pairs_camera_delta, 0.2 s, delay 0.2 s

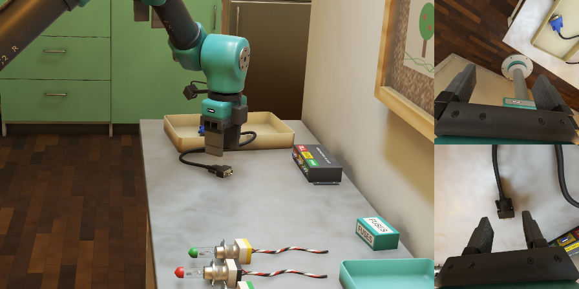R 11 2 1499, -4 94 33, 56 -25 79, 50. L -165 -308 1784, -5 95 32, 49 30 -82, 94. Camera 545, 5 -95 -32

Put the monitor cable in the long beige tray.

R: position x=-2 y=+13 z=+4 rotation rx=-0.2 ry=-0.2 rz=-0.1 | L: position x=+0 y=+0 z=+0
